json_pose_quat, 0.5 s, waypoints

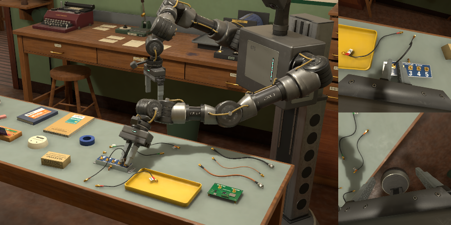R 576 -123 152, 0 0 -100, 0 -100 0, 110. L 819 161 37, 59 34 -73, 51 -86 1, 15. Camera 1331 1506 849, -42 -82 -40, -90 45 2
{"right": {"position": [0.576, -0.123, 0.152], "rotation": [0.000, 1.000, 0.000, 0.000], "gripper": 0.110}, "left": {"position": [0.819, 0.161, 0.037], "rotation": [0.091, -0.897, -0.249, -0.354], "gripper": 0.015}}

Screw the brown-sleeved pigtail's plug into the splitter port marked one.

{"left": {"position": [0.818, 0.161, 0.038], "rotation": [0.069, -0.911, -0.188, -0.360], "gripper": 0.000}}
